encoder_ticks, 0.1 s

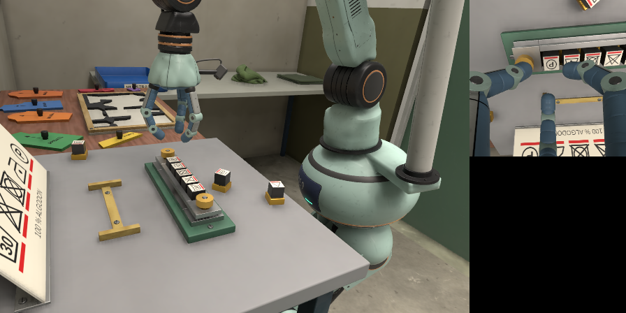R joints -21 14 100 -4 57 -49, 428 167 109, -1 0 -100, 31 95 0, 39, tips 0 -28 147, 24 13 147, -24 14 147. Torso joints 228. Base. Camera 443 774 323, -20 -90 -39, -98 19 8
1808,2212,3185,2005,2696,1487,39,0,-28,147,24,13,147,-24,14,147,228,0,0,2048

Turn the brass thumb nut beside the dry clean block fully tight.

1838,2218,3194,2008,2679,1208,39,0,-28,147,24,13,147,-24,15,147,228,0,0,2048
